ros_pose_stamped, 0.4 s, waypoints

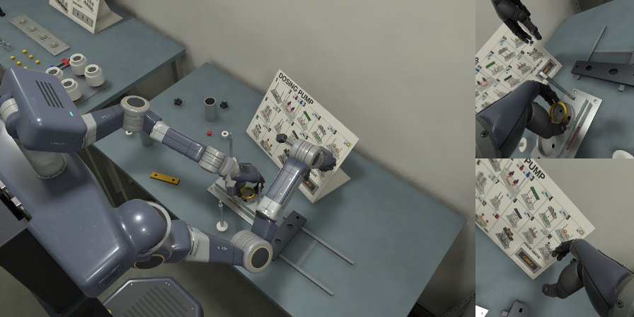R 663 -297 1053, -1 0 -100, 100 -1 -1, 61, tips 15 9 125, 23 85 126, 6 85 125, -10 40 66, -22 39 60. L 505 -154 962, 0 0 -100, -87 50 0, 44, tips 15 -14 125, 23 -73 125, 6 -74 125, -10 -43 56, -22 -41 51. Base. Camera -69 -629 2123, 45 41 -79, 67 -74 0
right_pose: {position: {x: 0.6634, y: -0.2967, z: 1.0531}, orientation: {x: -0.710, y: -0.704, z: 0.004, w: 0.003}}
right_gripper: {position: 0.0614}
right_thumb: {thumb_x: 0.0149, thumb_y: 0.0087, thumb_z: 0.1247}
right_index: {index_x: 0.0234, index_y: 0.0853, index_z: 0.1258}
right_middle: {middle_x: 0.0060, middle_y: 0.0848, middle_z: 0.1253}
right_ring: {ring_x: -0.0100, ring_y: 0.0401, ring_z: 0.0661}
right_little: {little_x: -0.0217, little_y: 0.0392, little_z: 0.0598}
left_pose: {position: {x: 0.5049, y: -0.1545, z: 0.9616}, orientation: {x: 0.501, y: -0.865, z: 0.002, w: 0.001}}
left_gripper: {position: 0.0438}
left_thumb: {thumb_x: 0.0150, thumb_y: -0.0145, thumb_z: 0.1248}
left_index: {index_x: 0.0235, index_y: -0.0730, index_z: 0.1253}
left_middle: {middle_x: 0.0062, middle_y: -0.0736, middle_z: 0.1254}
left_ring: {ring_x: -0.0102, ring_y: -0.0427, ring_z: 0.0557}
left_little: {little_x: -0.0218, little_y: -0.0414, little_z: 0.0512}
base: {forward: 0.0000, left: 0.0000, turn_left: 0.000}

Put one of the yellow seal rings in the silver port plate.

right_pose: {position: {x: 0.6633, y: -0.2963, z: 1.0530}, orientation: {x: -0.710, y: -0.704, z: 0.004, w: 0.002}}
right_gripper: {position: 0.0616}
right_thumb: {thumb_x: 0.0149, thumb_y: 0.0093, thumb_z: 0.1247}
right_index: {index_x: 0.0234, index_y: 0.0860, index_z: 0.1252}
right_middle: {middle_x: 0.0059, middle_y: 0.0845, middle_z: 0.1254}
right_ring: {ring_x: -0.0100, ring_y: 0.0401, ring_z: 0.0663}
right_little: {little_x: -0.0209, little_y: 0.0392, little_z: 0.0597}
left_pose: {position: {x: 0.5041, y: -0.1555, z: 0.9599}, orientation: {x: 0.501, y: -0.865, z: 0.002, w: 0.001}}
left_gripper: {position: 0.0290}
left_thumb: {thumb_x: 0.0153, thumb_y: -0.0243, thumb_z: 0.1239}
left_index: {index_x: 0.0232, index_y: -0.0693, index_z: 0.1249}
left_middle: {middle_x: 0.0063, middle_y: -0.0697, middle_z: 0.1242}
left_ring: {ring_x: -0.0104, ring_y: -0.0425, ring_z: 0.0554}
left_little: {little_x: -0.0212, little_y: -0.0410, little_z: 0.0517}
base: {forward: 0.0002, left: 0.0002, turn_left: 0.000}
